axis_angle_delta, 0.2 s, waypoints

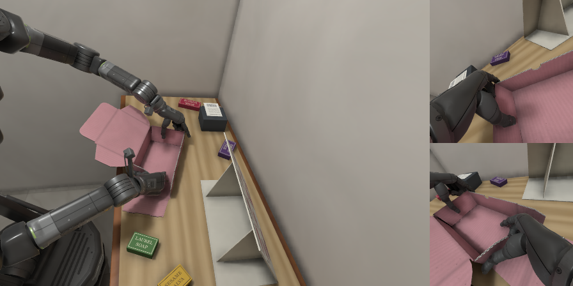R 478 104 27, -26 69 -68, 96 25 -11, 72, tips 27 -15 117, 23 99 126, 6 45 75, -10 40 66, -20 39 59. L 548 308 62, 14 -7 -99, -99 -11 -13, 62, tips 17 4 124, 15 -103 125, 6 -43 73, -10 -40 66, -21 -39 60. Base. Camera 576 -461 716, 14 75 -65, 98 -2 19

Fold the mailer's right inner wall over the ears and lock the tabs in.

right position: -0.5 0.7 -1.5; rotation: -0.01 1.00 0.00 3.8; gripper: 5.8; thumb: 0.8 1.0 0.2; index: -0.5 0.1 -0.1; middle: 0.0 -0.2 -0.1; ring: 0.1 0.0 0.0; little: 0.0 0.0 0.1
left position: -0.3 -0.2 -1.3; rotation: 0.64 0.36 -0.68 0.8; thumb: -0.1 0.0 0.0; index: 0.0 0.1 0.0; middle: 0.1 0.0 0.6; ring: 0.0 0.1 0.0; little: 0.1 0.0 0.0
base: 0.0 0.0 0.0
